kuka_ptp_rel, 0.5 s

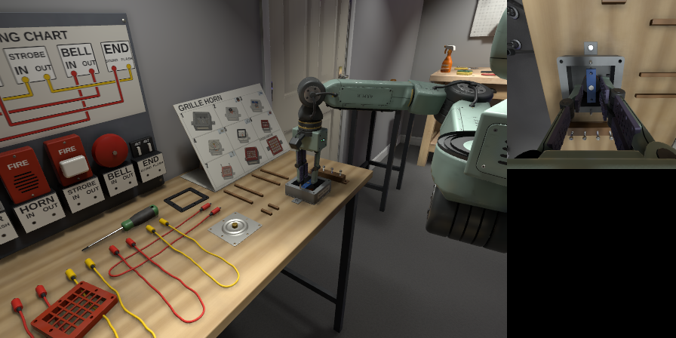R joints 71 102 -78 117 -74 95 -53, 637 -76 59, 0 0 -100, 98 20 0, 27. Torso joints 613. Base. Camera 130 483 449, 73 -52 -44, -60 -80 -6

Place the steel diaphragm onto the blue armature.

PTP_REL {A1 0.17, A2 6.91, A3 6.34, A4 8.80, A5 3.65, A6 -11.10, A7 47.40}
